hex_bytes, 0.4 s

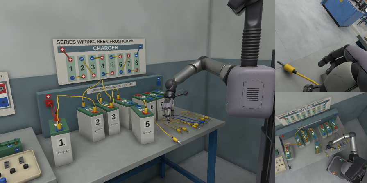R 166 389 995, 12 99 -10, -53 -2 -85, 27, tips 12 12 104, 13 67 105, 5 37 63, -8 34 56. Base. Camera 503, -1 22 97, 100 4 0

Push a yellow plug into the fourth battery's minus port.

8108A1AAB8048E084FAB4800800800800800800800800800800800800800800800
